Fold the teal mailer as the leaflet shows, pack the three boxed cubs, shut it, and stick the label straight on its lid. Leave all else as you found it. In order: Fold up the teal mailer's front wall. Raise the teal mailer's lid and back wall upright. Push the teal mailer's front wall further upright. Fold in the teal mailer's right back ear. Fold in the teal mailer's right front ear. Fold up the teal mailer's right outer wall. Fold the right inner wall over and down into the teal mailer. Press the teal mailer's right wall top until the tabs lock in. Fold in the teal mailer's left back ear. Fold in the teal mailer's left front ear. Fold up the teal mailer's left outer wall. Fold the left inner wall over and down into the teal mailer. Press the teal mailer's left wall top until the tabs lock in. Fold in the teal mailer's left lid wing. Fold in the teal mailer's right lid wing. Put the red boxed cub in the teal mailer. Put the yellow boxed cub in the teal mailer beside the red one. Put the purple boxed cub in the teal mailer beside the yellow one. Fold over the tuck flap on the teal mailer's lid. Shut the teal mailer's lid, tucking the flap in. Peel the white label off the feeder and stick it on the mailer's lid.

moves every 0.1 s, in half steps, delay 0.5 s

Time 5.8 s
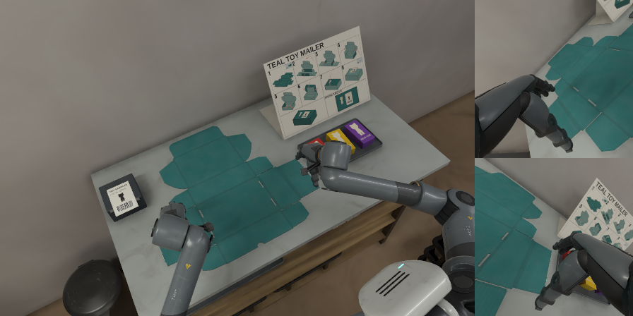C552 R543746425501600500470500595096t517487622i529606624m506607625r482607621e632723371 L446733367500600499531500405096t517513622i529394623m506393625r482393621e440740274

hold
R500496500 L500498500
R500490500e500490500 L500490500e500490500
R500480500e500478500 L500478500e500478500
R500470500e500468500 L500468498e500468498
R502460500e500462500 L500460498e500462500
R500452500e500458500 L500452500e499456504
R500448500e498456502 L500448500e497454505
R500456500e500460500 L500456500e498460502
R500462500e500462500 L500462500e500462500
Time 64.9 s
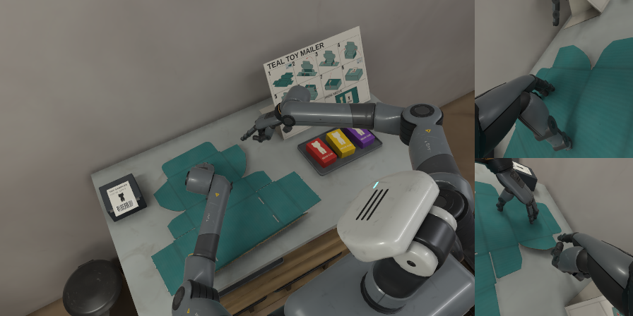C552 R510745454505599491408509537000t534582588i532631609m506540564r487537559e602674404 L456766424492600501504501400096t517511621i529394623m506392624r482393621e463715311

hold
Rt499494507i499493505m500499506r500498506
Rt490456533i496458516m500512544r500508542
Rt487428535i496462514m500542559r497545560
Rt487435526i498477507m500548547r496552550
Rt490450508i500501501m500544521r496554522 Lm500502502
Rt494468499i501510500m500529503r497533504
Rt497477497i501509499m500518501r498520500
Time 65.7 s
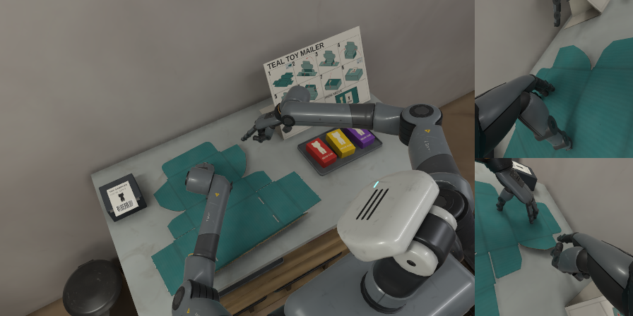C552 R510745455505599491408509537000t534579592i531626613m506539568r487535563e602674404 L456766424492600501504501400096t517511622i529394623m506393624r482393621e462715311

Ri501506498m500515499 Lm500502501
Rm500509500r499506499
hold
Rr500503500
hold
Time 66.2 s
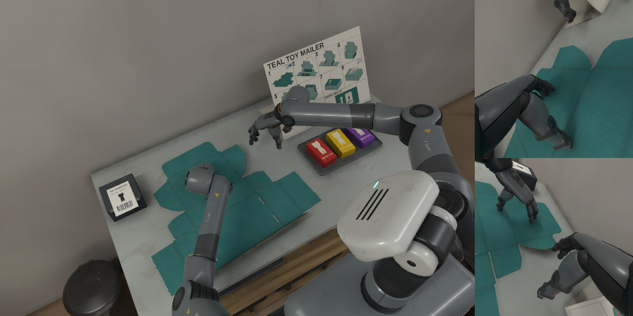C552 R510745455505599491408509537085t518497624i529602625m506595625r483598622e602674404 L456766424492600502504502400096t517511622i529394623m506393625r482393621e462715311

Lm500502500
R495502503502496502500t500504501i500498500m500496500r500495500 L502504498
R486502501512488506500t500509502i499492500m500490500r501489500 L502458498
R477504499520482508500t499510501i499490499m500489499r501488500 L505416495498498498500
R477500497525478509500t499512501i499493499m500489500r501489500 L512402481500496500500t499503500m500499500
R477498497525478509500t500511500i499493499m500488500r501488500e500502500 L525422457498490500500t498505499
R475500497525478511500t500511500i499490500m500488500r501488500 L542452431498482498500
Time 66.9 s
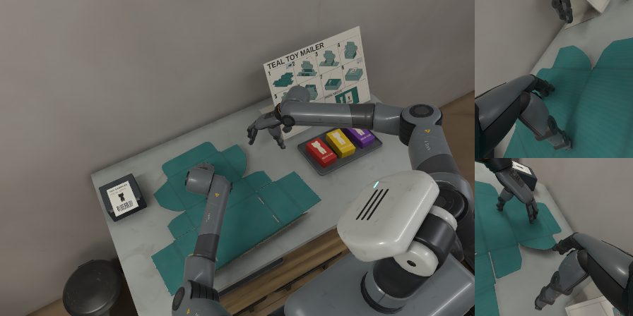C552 R510745455505599491408509537096t517487622i529602625m506607625r482607621e602674404 L456766424492600501504502400096t517511622i529394623m506393625r482393621e462715310

R473502500523478511500t500510500i500496500m500490500r501490500 L556474412498476498500
R475504499523478509500t500504500i500495500m500495500r500495500 L562482402496474499500
R477502499525480509500t500503500i500497500m500497500 L566484401496474499500
R477504497525478509500t500499500i500499500m500499500 L567486399496474499500
R477504499523478511500t500508500i500496500m500497500 L567488399496474499500e529530444
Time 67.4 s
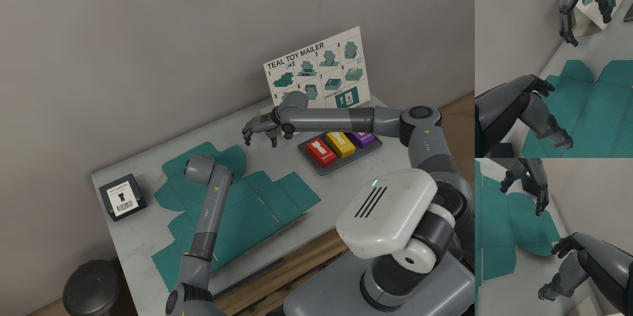C552 R504746455498599511402496520069t517504624i527588625m506589625r484589621e603675404 L461747418493600499510500401096t518512622i529393623m506393625r482393621e459718305

R478504501523480511500t500502500i500499500m500499500 L566488399498474498500e529526448
R477504499523480509500t500506500i500496500m500498500 L564490400496474499500e533526454
R477506499523480509500t500498500i500501500m500501500 L562494404496474499500e535522457
R480508500520482508500 L555510418496480499500
R484516500516484507500 L539542444498488500500
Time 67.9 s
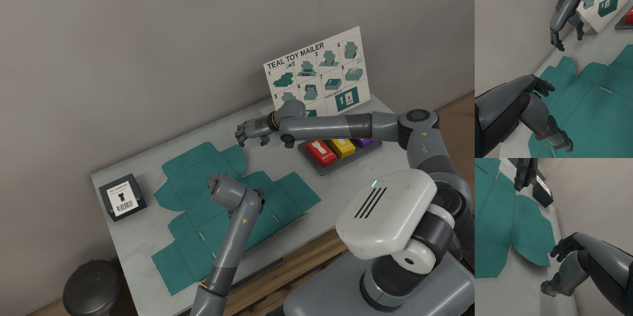C552 R497746456486595529401486499055t517511624i527582625m506582625r484582621e602678403 L476743394494600496531498405096t517513622i529393623m506393625r482393621e465727291

R488520501512488506500 L523570466498496500500
R490526500509492502500 L515582476
R492532500504496501500 L514580480
R496536499 L513572483
R500530498 L508560488e495498477
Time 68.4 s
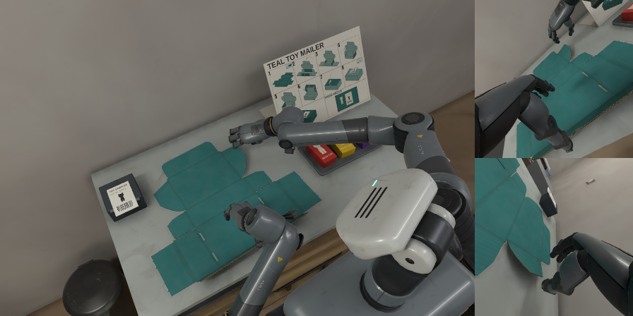C552 R490748456470584545405480475051t517513624i527581625m506581625r484582621e599680403 L494742366496600494553497415096t517513622i529393623m506393625r482393621e474733274

R500516500 L503546495e493498487
L502532500
L502522498
R500502502500500500500
Lm500500501
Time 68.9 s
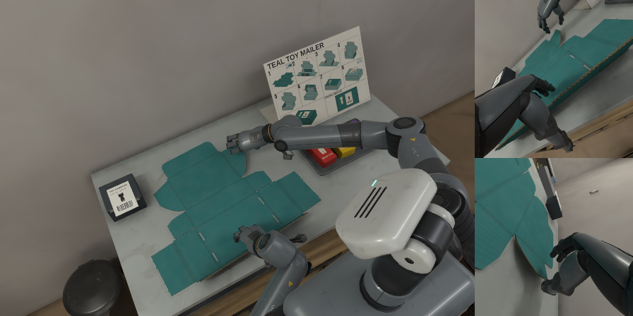C552 R488756456466581547407479469052t517513624i527581625m506581625r484582621e596685402 L498763360496600493554496416096t517513622i529393623m506393625r482393621e474734263

L500518500
hold
Lm500499502
hold
R499500504
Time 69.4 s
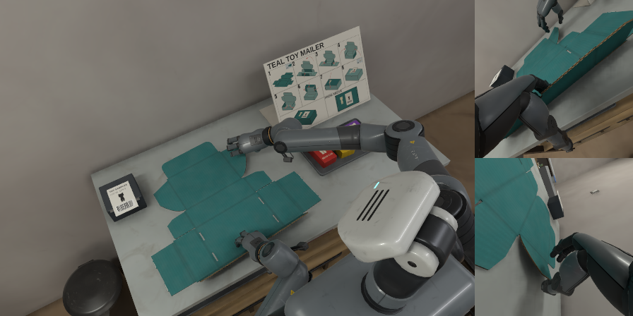C552 R488757456466581547407479469052t517513624i527581625m506581625r484582621e596686402 L498766360494600496554500416096t517513622i529393623m506393624r482393621e474733262

Lm500499502
hold
hold
hold
hold
Lm500498501
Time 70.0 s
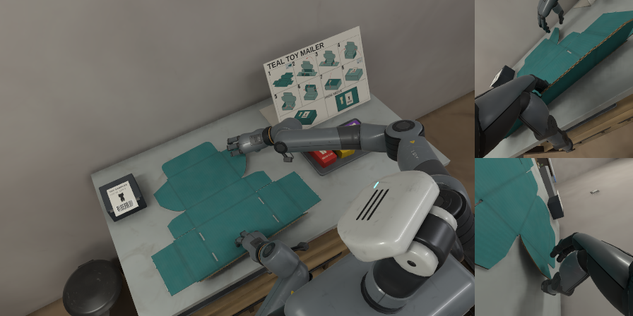C552 R488756456466581547407479469052t517513624i527581625m506581625r484582621e596685402 L498766360493600497554501416096t517513622i529393623m506393624r482393621e474733262

hold
hold
hold
hold
hold
hold
hold
hold
hold
hold
hold
Lm500497501
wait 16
Lm500497500
hold
hold
hold
hold
hold
hold
Lm500498501
hold
hold
R498506502
Re496494499 L498520502e500490502
Re491490498 Le502480500
Re490492494 Lm500497501e502474498
Re490496492 Le502470498
Re488494490 Le502466500
Re487494487 Le502462500
Re485494487 Lm500496501e502462500
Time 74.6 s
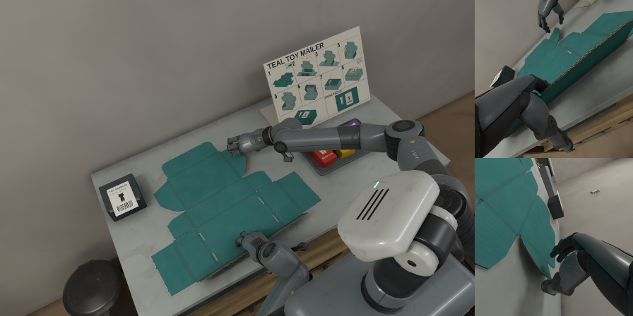C552 R488756456466581548407479469052t517513624i527581625m506581625r484582621e595684402 L498766360493600497554501416096t517513622i529393623m506394624r482393621e474731262

Re484494485 Le502464502
Re484494485 L500520500m500496501e503466503
Re487494487 Le503470503
Re490494490 Lm500496501e501478506
R497502503 L500518502
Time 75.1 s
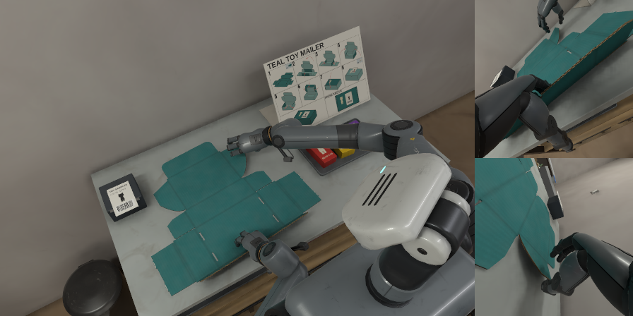C552 R488756456466581547407479469052t517513624i527581625m506581625r484582621e592683399 L498766360493600497554501416096t517513622i529393623m506394625r482393621e474721261

Re495496497 Le501492506
Lm500496500
hold
hold
L498518500
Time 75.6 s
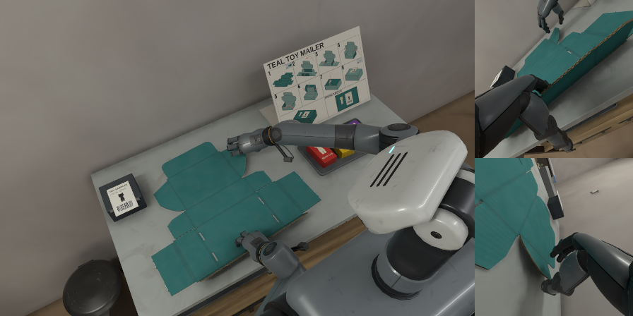C552 R488756456466581548407479469052t517513624i527581625m506581625r484582621e589681396 L498766360493600497554501416096t517513622i529393623m506393625r482393621e475714260

R499502504
Lm500499501
Lm500500501
Lm500501501
Lm500502501
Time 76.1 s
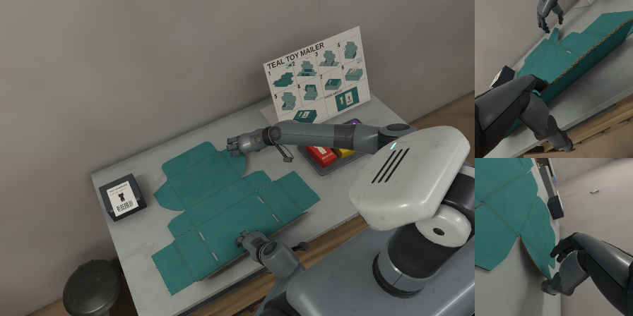C552 R488756456466581547407479469052t517513624i527581625m506581625r484582621e588681395 L498766360493600497554501416096t517513622i529393623m506391624r482393621e475714260

hold
Lm500504502
hold
Lm500505502
Lm500506502
hold
Lm500507502
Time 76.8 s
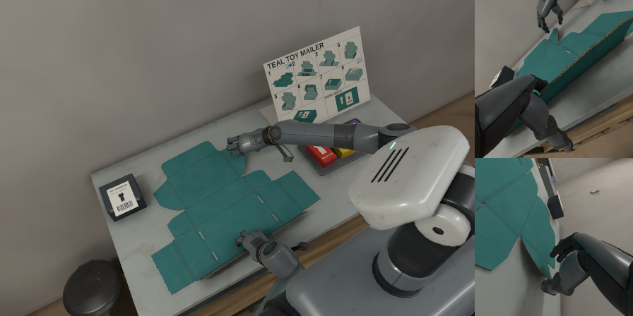C552 R488756456466581547407479469052t517513624i527581625m506581625r484582621e588681396 L498766360494600497554501416096t517513621i529393623m506389624r482393621e475714260

Lm500507503
Lm500508503
hold
Lm500509503
hold
Lm500510503
hold
Lm500511502
hold
hold
hold
Lm500511503
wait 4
Lm500511502
hold
hold
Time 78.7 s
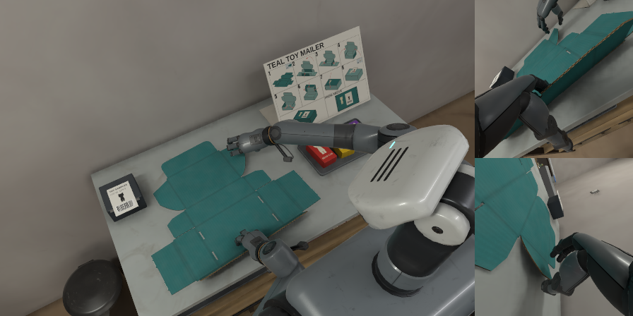C552 R488756456466581547407479469052t517513624i527581625m506581625r484582621e588681396 L498766361493600497553501416096t517513622i529393623m506392624r482393621e474714261

hold
L501516494
R498500502e508502506 Le500514502
Re513504511 Lm500510503e500524502
R500500500e515504513 Le501530504
Re516504515 Le499534504
Re516506515 Le499538504
Re513506513 Le501538506
Re511506512 Le501534506
R498502502e508506508 Le501530506
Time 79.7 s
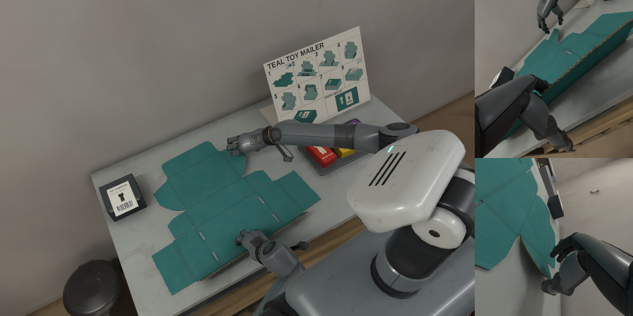C552 R488757456466581547407479469052t517513624i527581625m506581625r484582621e589681397 L498766361494600497553501416096t517513622i529393623m506393624r482393621e474716261

Re505506505 L499518494e501522506
L499520494m500509502e503514503
Le503506503
hold
hold
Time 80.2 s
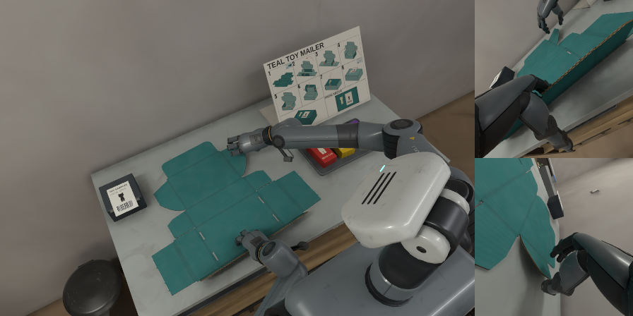C552 R488756456466581547407479469052t517513624i527581625m506581625r484582621e594683401 L498766361493600497554501416096t517513622i529393623m506394625r482393621e474727261

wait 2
Lm500508502
R498506500t500502500i500497500m500497500r500497500
R495522505500498500500t500505500i500495500m500495500r500495500
R492538508m500495500r500495500
R488540503500498500500t500504500i500495500m500495500r500495500 L499518496
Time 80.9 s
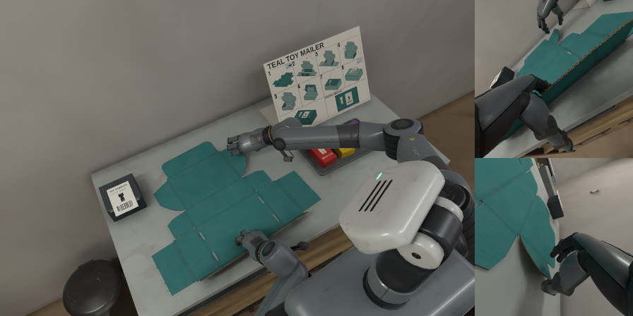C552 R488756456466581547407479469052t517513624i527581625m506581625r484582621e594684401 L498766361493600497553501415096t517513622i529393623m506394625r482393621e473729262

R485532499t500504500i499495500m500495500r500495500
R482520494t500504500i499495500m500495500r500495500
R481508490t500505500i500497500m500495500r500495500
R483504487t500502500i500501500m500495500r500495500 Lm500507501
R483502489t501500500m500495500r500494500
R486496493m500495500r500495500 Lm500507502
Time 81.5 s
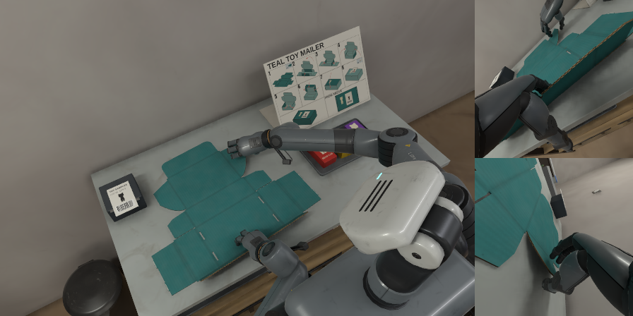C552 R486763457465581547408479467041t517517624i526575625m506575625r485576621e589691398 L498766361494600497553501415096t517513622i529393623m506394625r482393621e473729262

R490492494m500495500r500494500
R493490495m500495500r500494500e500482508
R493490495m500495500r501494500e500480508
R493490497m500495500r501494500e499484506
R495490497m500495500r501494500e499484506
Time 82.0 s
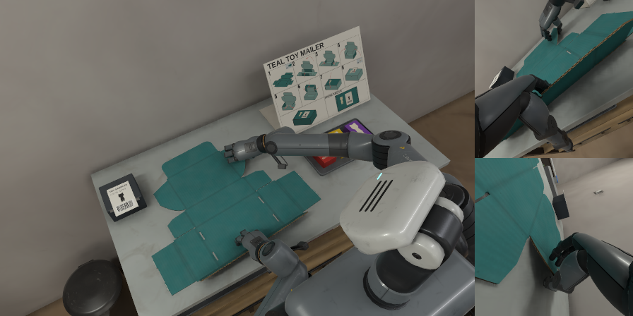C552 R482765454465581547408479468035t516519624i526573625m506567625r486567621e587690399 L498766361494600497553501415096t517513622i529393623m506393624r482393621e473729262

R493490495m500495500r501494500e499482506
R493490495m500494500r501494500e499484506
Rm500494500e499492504
Rt500509498i500496499m500499499r500505499 Lm500507503
R498502500t501520496i499490498m500498498
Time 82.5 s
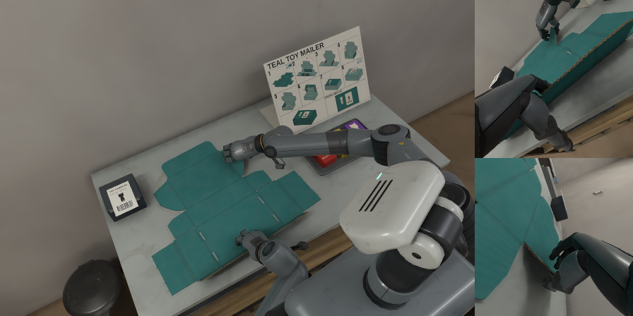C552 R481762453465581547408479467032t517519624i526573625m506560625r486559621e587687400 L498766361494600497553501415096t517513622i529393623m506393624r482393621e474729262

Rt502529492i499485497m500496497
Rt502526492i499487497m500495497
Rt502520493i499489497m500492497r500499500
Ri499493498m500489496r500496500
Rt502518494m500488496r500495500 Lm500506502
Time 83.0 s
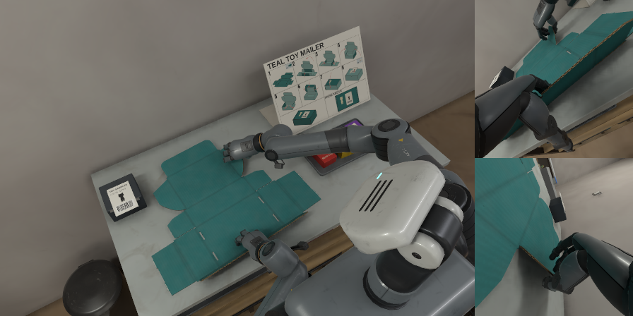C552 R480760452465581547408479468027t517520624i526573625m506552625r487553621e587684401 L498766361494600497553501415096t517513622i529393623m506393624r482393621e473729262

Rt503519493i500497500m500486495r500495500
Rt503520492i500497500m500485494r500496500
Rt503521492i500496499m500484493r500496500
Rt503522491m500484492 Lm500506501
Rr500496498
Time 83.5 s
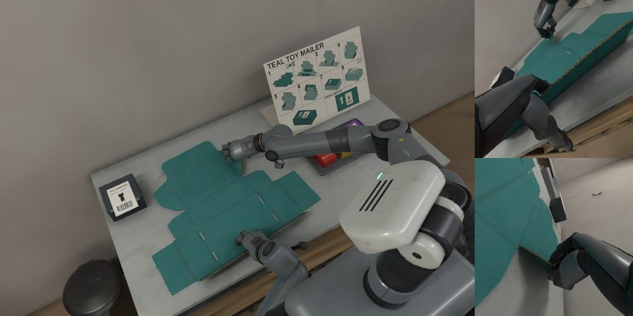C552 R480760452465581547408479467001t517536621i524554621m506553624r486557621e587684401 L498766361493600497554501416096t517513622i529393623m506393625r482393621e474729262

hold
hold
hold
Rt504523491m500484492r500498499
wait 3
Ri500499500m500483491 Lm500505503
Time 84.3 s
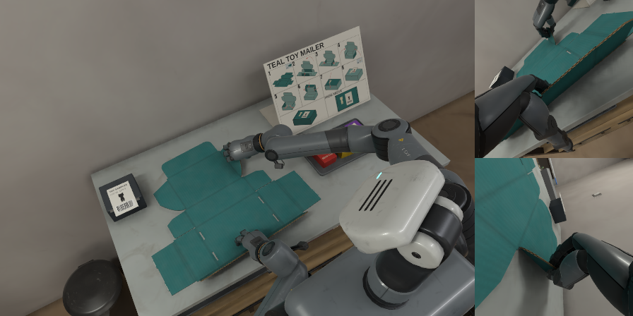C552 R480760451464581547408479467000t517536622i524551620m506552626r487552620e587684401 L498766361494600497553501415096t517513622i529393623m506393624r482393621e474729262

hold
hold
hold
hold
Rt505524490m500483489r500499500
hold
hold
hold
hold
hold
Lm500505501
Rm500482489
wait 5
Lm500504502
Rm500481488
hold
hold
hold
Lm500504503
hold
hold
hold
Ri500501500m500480487r500499500
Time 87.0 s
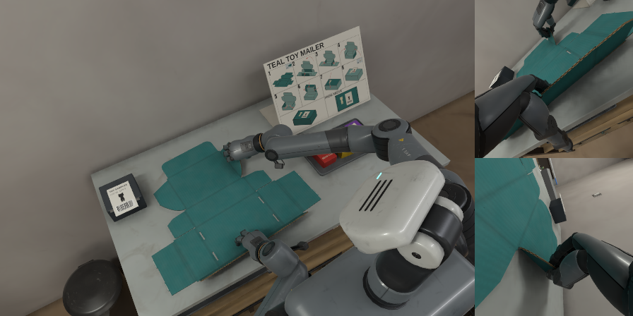C552 R480760451464581547408479467000t517536622i524551621m506552626r487552621e587684401 L498766361494600497553501416096t517513622i529393623m506393625r482393621e474729262

hold
hold
Rt505523490i500497499 Lm500504501
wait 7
R502486502495496495500i500499499m500479486
R505466495492490494500
R506458490490488492500
R508456488490486492500 Lm500503502
R510450481490484490500
R514448472489484488500e521460510 Lm500502502
R518446463491486488500t504525489i500499500m500482489
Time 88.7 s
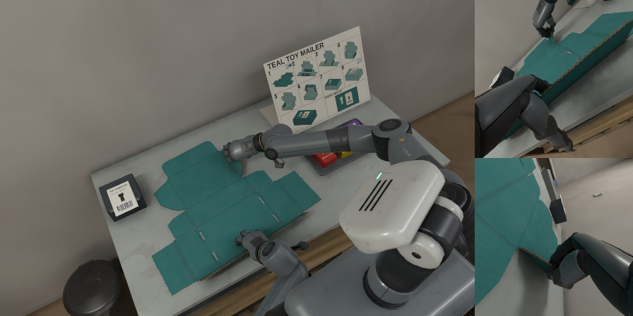C552 R480757451464582544409480464000t518535622i524551620m506551625r487552621e589683402 L498766361494600497553501415096t517513622i529393623m506393624r482393621e474729262

R523448458493486487500
R526454453495488489500 Lm500500501
R529460448500492490500
R533468445506494492500 Lm500499501
R537474445510496498500e552456494
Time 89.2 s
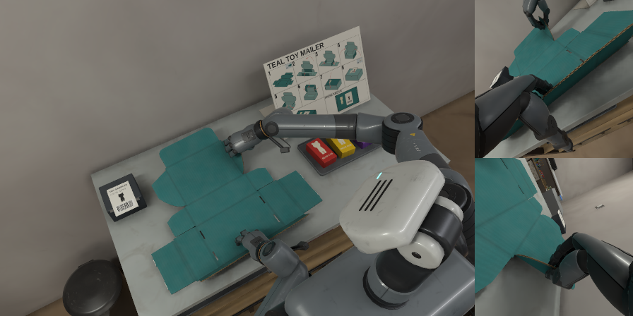C552 R483744445465588533414484452000t518534623i524550620m506549623r487552621e594676404 L498766361493600497553501416096t517513622i529393623m506395625r482393621e474729261

R538482442511498502500
R540492442513498501500t503526490m500485492r500497499 Lm500499501
R542502439515500505500 Lm500498502
R543510437516502509500
R543520437517502513500e573546461
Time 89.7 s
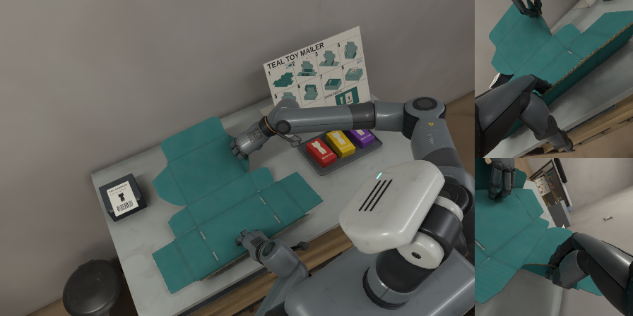C552 R491733430469589532418492443000t518534623i524549620m506548623r487551621e606665404 L498766361494600497553501415096t517513622i529393623m506395624r482393621e474729261

R541524444517504513500e570568454 Lm500498501
R526520470510504508500t506526489i500501500m500485491
R509514496
R499510506498502500500i500499500
Lm500501501
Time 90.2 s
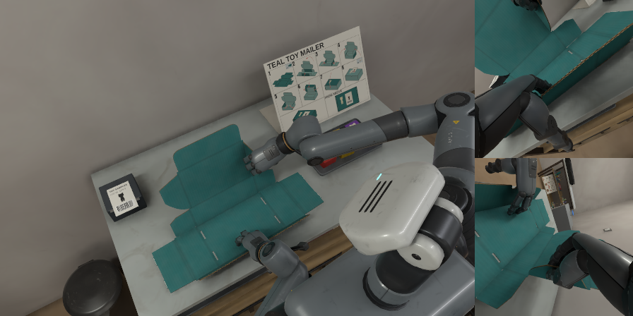C552 R502730414463581546419497441000t517534623i524549620m506548623r487550621e624665397 L498766360494600497553501415096t517513622i529393623m506393625r482393621e474729261

R500510508
Ri500501500 Lm500501501
hold
Lm500502501
Ri500499500r500499500
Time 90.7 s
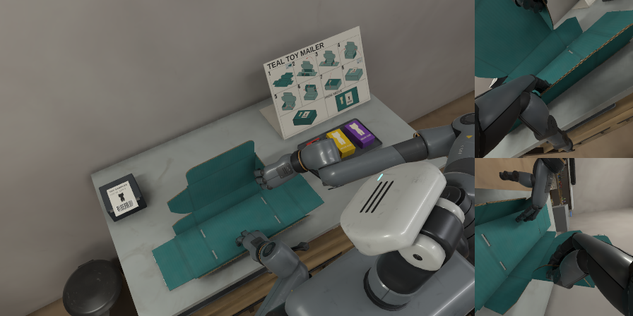C552 R506731407459575552419497441000t517534623i524550620m506548624r487551621e629671392 L498766361494600497553501415096t517513622i529393623m506392625r482393621e474729261

hold
hold
Lm500503501
Rr500497499
hold
hold
Lm500504502
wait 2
Rt507526488i500501500
hold
Lm500504503
Ri500498500m500485492r500498500 Lm500505503
L497518497
Ri500499500
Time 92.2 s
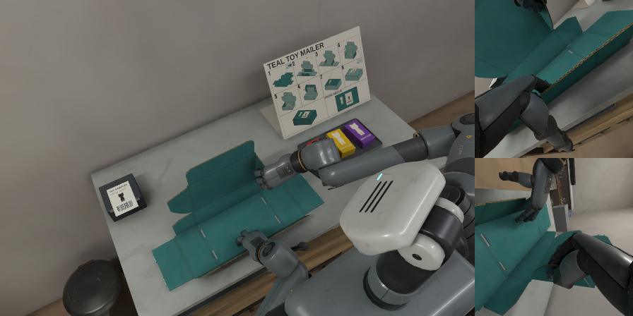C552 R506731407459575552419497441000t517535623i524550620m506548624r487551621e629671392 L498766361494600497553501415096t517513621i529393623m506392624r482393621e473729262

Rm500485491r500500499
hold
hold
Rr500497499 Lm500505502
Lm500506502
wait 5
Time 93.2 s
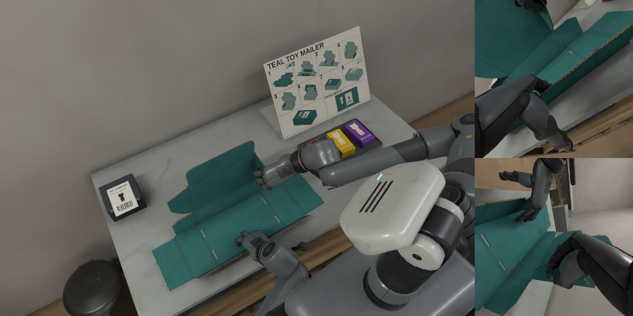C552 R506731407459575552419497441000t518535623i524550621m506549624r487551621e629671392 L498766361494600497553501415096t517513621i529393623m506392625r482393621e474729261

hold
R511518487500506502500
R519526467503510503500 Lm500507501
R526532459505512505500
R524534462510512506500
R523540464512510510500 Lm500507502
R524544468515506511500
R524550470517506511500
R523554474519506510500 Lm500507503
R521558477519506510500
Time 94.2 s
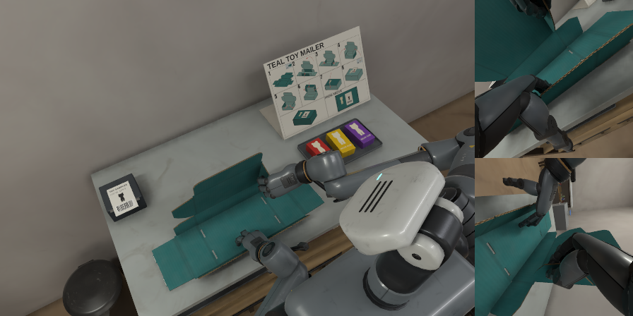C552 R509734400459572556417496444000t518535623i524551621m506549624r487551621e634680387 L498766361494600497553501415096t517513621i529393623m506392624r482393621e473729261

R520560479517506511500
R519564483517506511500
R515566486514506509500t504526489m500485492
R514568491514506507500
R515566493512504508500
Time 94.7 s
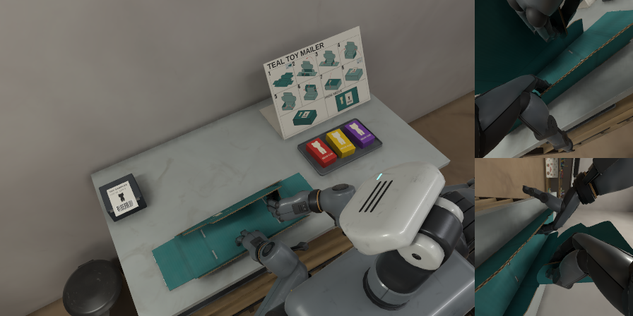C552 R515743390455558568415496447000t518535623i524551621m506549624r487551621e642700365 L498766361494600497553501415096t517513621i529393623m506392624r482393621e473729261

R514552497507504503500 Lm500508502
hold
Rt504523490i500498499m500489495r500494497 Lm500509503
hold
hold
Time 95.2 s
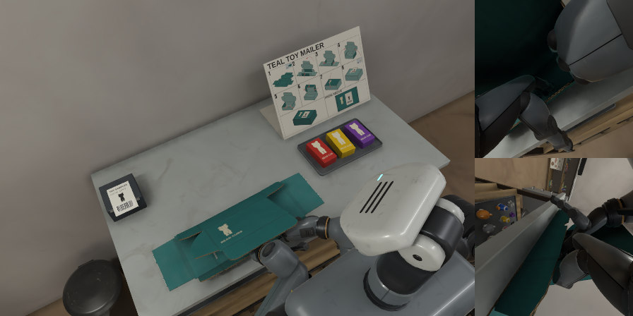C552 R518756384451540578414496448000t518536623i524551621m506549624r487551621e640716328 L498766361494600497553501415096t517513621i529393623m506392624r482393621e473729261

Rt507525490i500495498m500487494
hold
Lm500509502
hold
hold
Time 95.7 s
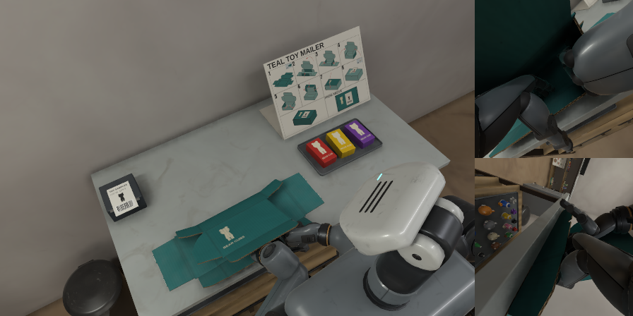C552 R519759383451535580414497449000t514537622i524551621m506551626r487552622e635718317 L498766361493600499553502415096t517513621i529393623m506392625r482393621e473729261

hold
hold
Rt508525489m500487493r500495498
hold
hold
hold
hold
Rt509526489m500486492 Lm500510502
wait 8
Rt510526489
hold
hold
hold
hold
hold
Lm500511502
hold
hold
hold
hold
hold
Ri500496498m500485491
R505514503495502497500
R497486513486500493500
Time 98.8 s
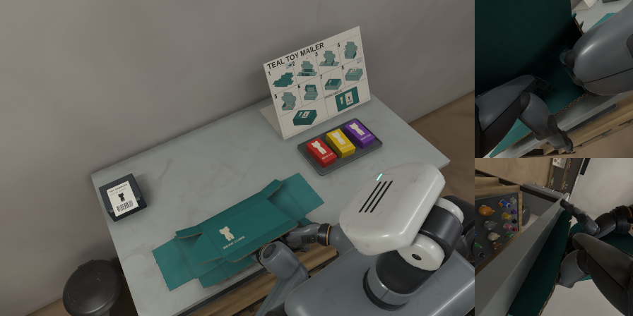C552 R519759383451536580414497449000t515537623i524551621m506551626r487552622e635718317 L498766361493600499553503415096t517513621i529393623m506393624r482393621e473729261

R487454523477498489500
R481434535472498484500e533424720
R477430542469498482500e501402713
R472434549469496480500e476388686
R470438558469496480500e460384652
R467444565471496480500e451390620
R464450568471498480500
